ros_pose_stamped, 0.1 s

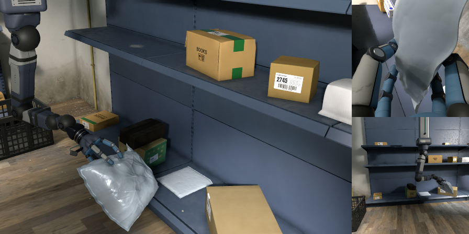R 167 -362 493, 37 -80 -47, 50 59 -63, 72, tips 0 -35 155, 37 25 151, 9 54 155, -40 -2 154. Base. Camera -370 -1569 1217, 53 76 -38, 82 -57 1
pose: {position: {x: 0.1666, y: -0.3621, z: 0.4932}, orientation: {x: 0.151, y: 0.843, z: -0.424, w: 0.294}}
gripper: {position: 0.0724}
thumb: {thumb_x: 0.0000, thumb_y: -0.0346, thumb_z: 0.1546}
index: {index_x: 0.0371, index_y: 0.0248, index_z: 0.1510}
middle: {middle_x: 0.0091, middle_y: 0.0537, middle_z: 0.1545}
ring: {ring_x: -0.0403, ring_y: -0.0024, ring_z: 0.1543}
base: {forward: 0.0000, left: 0.0000, turn_left: 0.000}

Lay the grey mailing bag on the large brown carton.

pose: {position: {x: 0.1667, y: -0.3635, z: 0.4947}, orientation: {x: 0.150, y: 0.841, z: -0.427, w: 0.296}}
gripper: {position: 0.0576}
thumb: {thumb_x: 0.0000, thumb_y: -0.0080, thumb_z: 0.1462}
index: {index_x: 0.0175, index_y: 0.0097, index_z: 0.1491}
middle: {middle_x: 0.0001, middle_y: 0.0327, middle_z: 0.1535}
ring: {ring_x: -0.0207, ring_y: 0.0001, ring_z: 0.1502}
base: {forward: 0.0000, left: -0.0044, turn_left: 0.006}
